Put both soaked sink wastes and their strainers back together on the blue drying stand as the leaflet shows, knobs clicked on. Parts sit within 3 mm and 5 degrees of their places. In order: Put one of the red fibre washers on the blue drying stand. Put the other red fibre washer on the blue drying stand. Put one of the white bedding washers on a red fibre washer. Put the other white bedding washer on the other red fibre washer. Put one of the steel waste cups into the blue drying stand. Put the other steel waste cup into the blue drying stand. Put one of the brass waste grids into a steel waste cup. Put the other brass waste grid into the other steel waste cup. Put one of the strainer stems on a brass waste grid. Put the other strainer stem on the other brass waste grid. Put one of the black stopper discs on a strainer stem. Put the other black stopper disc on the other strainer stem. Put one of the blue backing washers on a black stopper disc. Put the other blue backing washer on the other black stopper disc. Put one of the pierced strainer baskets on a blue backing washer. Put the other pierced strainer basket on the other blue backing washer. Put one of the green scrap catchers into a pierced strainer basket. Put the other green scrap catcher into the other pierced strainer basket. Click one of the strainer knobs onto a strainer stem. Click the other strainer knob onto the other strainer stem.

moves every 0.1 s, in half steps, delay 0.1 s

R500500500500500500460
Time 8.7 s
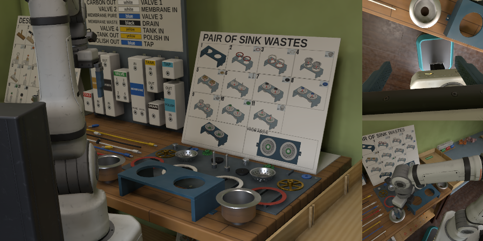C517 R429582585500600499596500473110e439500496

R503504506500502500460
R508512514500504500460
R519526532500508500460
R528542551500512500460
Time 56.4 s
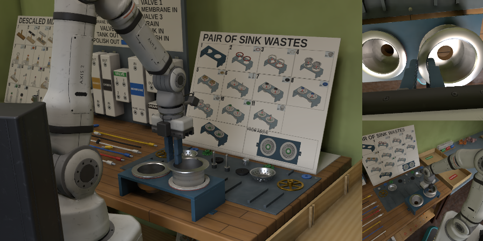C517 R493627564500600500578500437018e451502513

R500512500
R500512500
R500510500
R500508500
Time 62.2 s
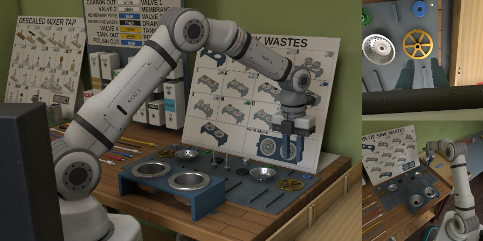C517 R576634576500600500578500437028e504533535

R496564514
R495564513
R497556510
R499544506
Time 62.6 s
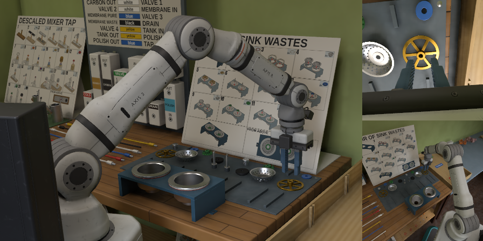C517 R575648579499600500578500437028e508540539

R501530503
R500516500
R500506500
hold
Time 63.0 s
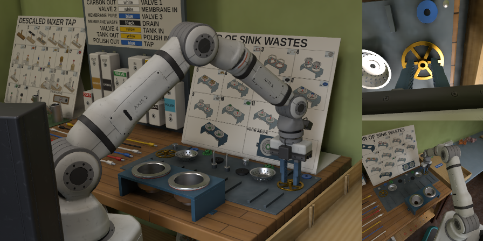C517 R575654580500600500578500437028e509542540

hold
R500500500498500499494
hold
R500500500500500500500
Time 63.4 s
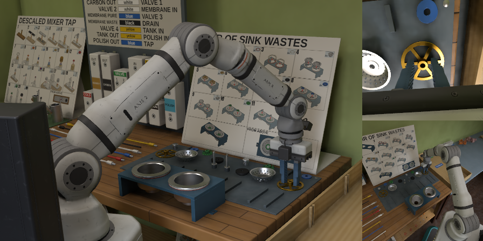C517 R575654580500600500578500437024e509542540

R500500500500500500494
R500500500500500500494
R500500500500500500494
hold
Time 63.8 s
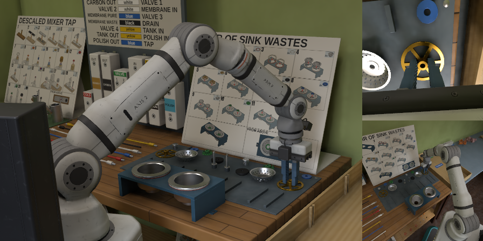C517 R575654580500600500578500437018e509542540

R500500500500500500494
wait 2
R498488499
R498472499
R497446498
R493426496
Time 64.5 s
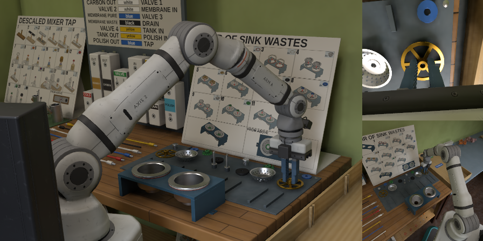C517 R575652580500600500578500437017e508541540

R477416491
R457420486
R431440479
R413462475
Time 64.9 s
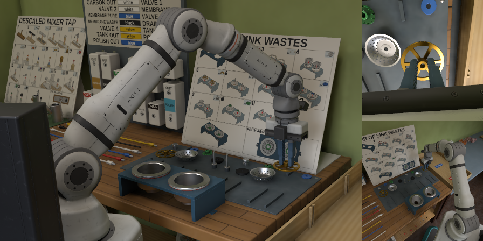C517 R569634578500600500578500437017e498528534

R402482470
R396492467
R395498466
R395500466
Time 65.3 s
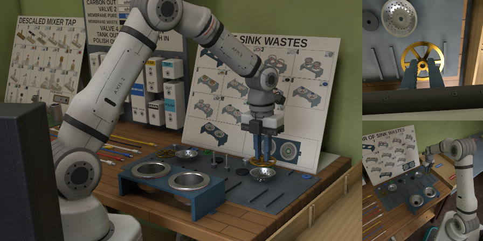C517 R552631572501600500578499437017e488519530

R396500467
R396500467
R395498469
R395498469
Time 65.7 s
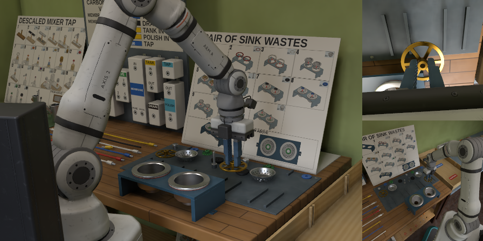C517 R528631564501600500578499437017e471508522

R404500470
R414500473
R431502479
R446504482
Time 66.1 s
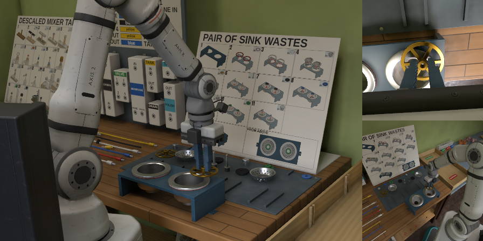C517 R509631558501600500578499437017e460504516

R465508489
R481508493
hold
R498502499502500501500
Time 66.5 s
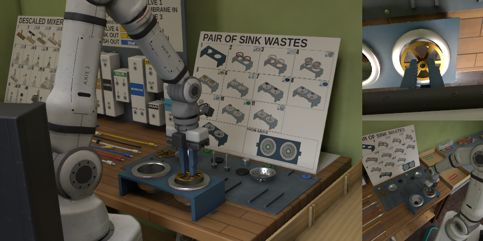C517 R502633556500600499578500437017e458503515

hold
hold
R501506503
R501514503
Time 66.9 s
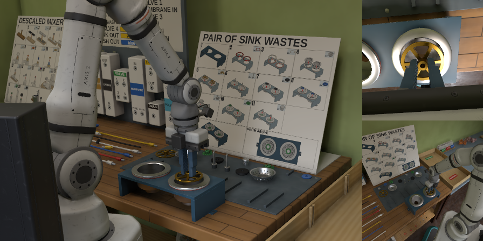C517 R502633556500600500578500437017e458503516

R499526502
R500532500
R500536500
R500538500
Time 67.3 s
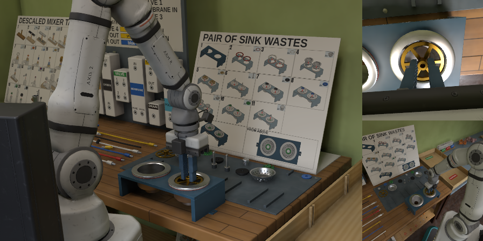C517 R502638557500600500578500437017e461504518

R500536500
R500532500
R501522498
R501512498
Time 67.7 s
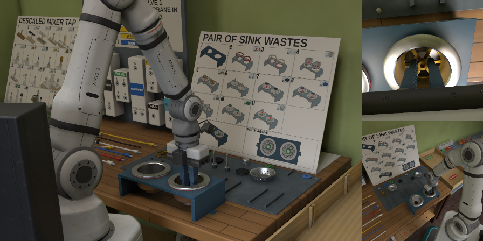C517 R502646557500600500578500437017e467507524

R500506500
R500502500500500500511
hold
hold
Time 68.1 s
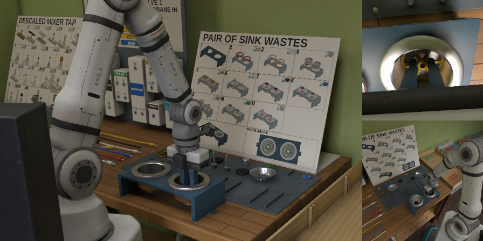C517 R502647556500600500578500437017e468508524

hold
hold
hold
hold
hold
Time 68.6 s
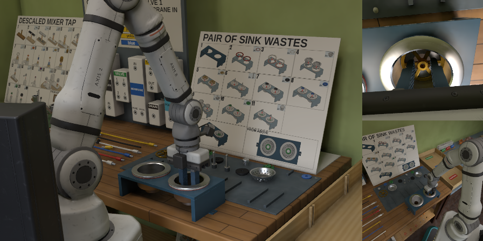C517 R502647556500600500578500437028e468508524

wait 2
R500488500
R500472500
R498448499
R499430502
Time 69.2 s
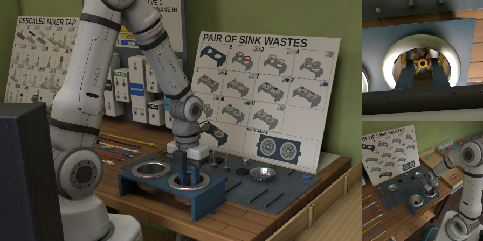C517 R502642556500600500578500437028e464506521

R497430512
R495444529
R489468558
R486488584
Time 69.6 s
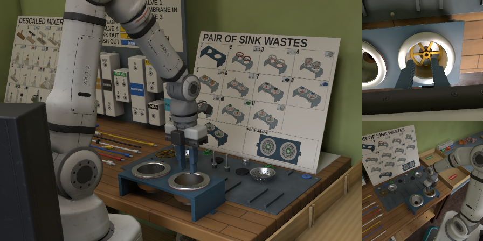C517 R501630562500600500578500437028e457503517

R482500603
R480502609
R478500612
R480500613
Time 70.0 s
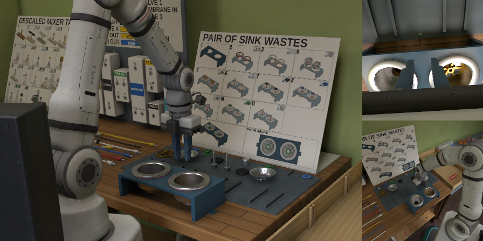C517 R497630584500600500578500437028e459507528

R480500613
R481500612
R479500611
R481500612
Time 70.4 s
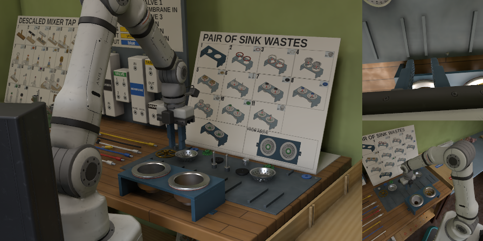C517 R493630607500600499578500437028e461513542

R480500613
R481500612
R479500611
R480500609
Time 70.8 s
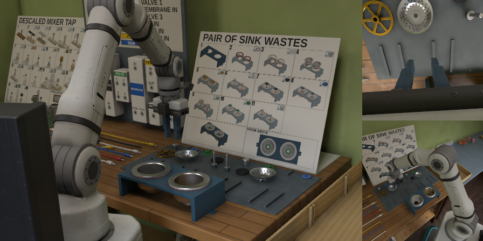C517 R489630627500600499578500437028e461519553

R482500603
R485502593
R486506575
R489508558
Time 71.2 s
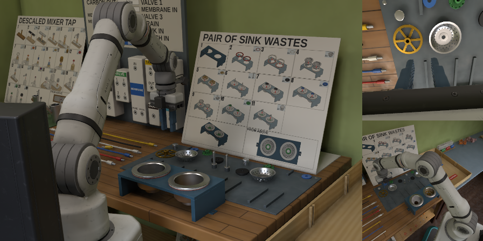C517 R485631649500600499578500437028e461532568

R492510537
R497510521
hold
R501502503
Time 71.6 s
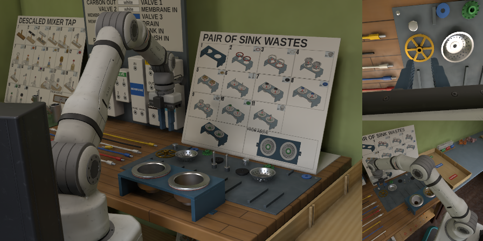C517 R484633654500600500578500437028e461536572

hold
hold
R498508499
R497520498
R496540500
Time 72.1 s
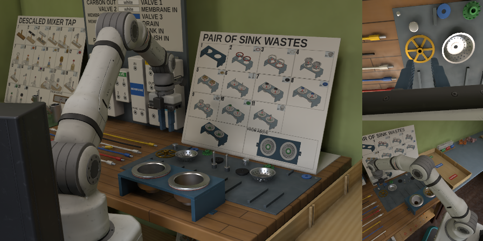C517 R484634654500600500578500437028e461537573

R495554501
R492564502
R492564502
R493556500
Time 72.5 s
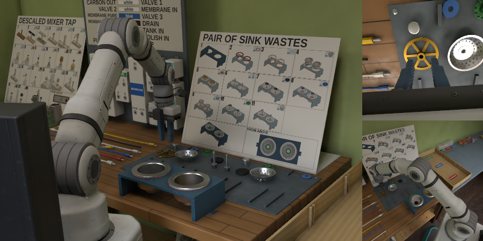C517 R483645655500600500578500437028e461540575

R496544500
R498528499
R500516500
R500506500
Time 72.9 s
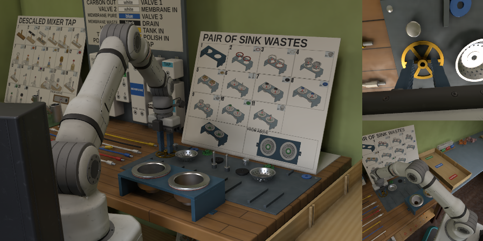C517 R482653655500600500578500437028e461545579

hold
R500500500
R500500500500500500494
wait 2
R501500498500500500494
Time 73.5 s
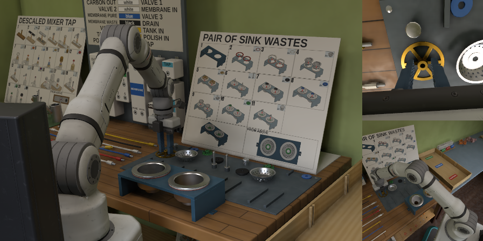C517 R482654655500600500578500437024e461545579

hold
R500498500500500500494
hold
R500498500500500500494
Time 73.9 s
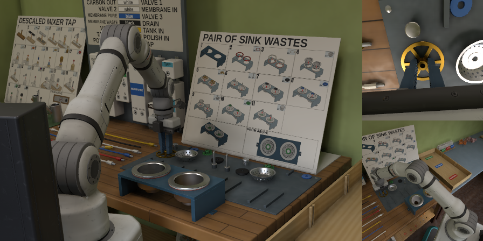C517 R482654655500600500578500437018e461545579

hold
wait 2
R498488499
R498472499
R499446497
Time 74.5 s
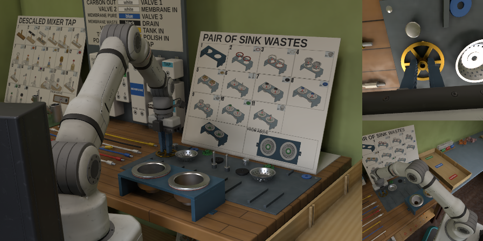C517 R482652655500600500578500437017e461545579

R500426493
R498416476
R495420453
R494440427
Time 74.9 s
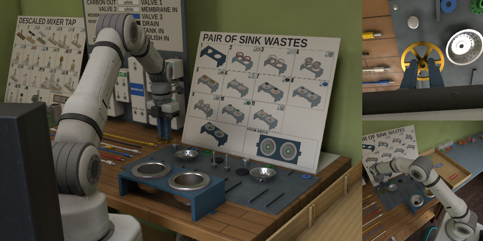C517 R482636650500600500578500437017e459534570

R491462409
R491482397
R489492392
R490498390
